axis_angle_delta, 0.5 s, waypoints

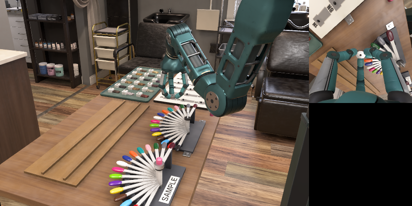R 315 -326 995, 0 -1 -100, -28 96 -1, 20, tips 0 -18 152, 16 9 152, -16 9 152. Base. Camera 208 641 1401, 16 -90 -42, -98 -18 0

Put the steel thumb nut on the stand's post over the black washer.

position: -5.7 11.3 3.1; rotation: 0.05 0.02 -1.00 6.4; gripper: 0.5; thumb: 0.0 0.8 -0.3; index: -1.1 -0.6 -0.5; middle: 1.1 -0.6 -0.5
base: 0.0 0.0 0.0
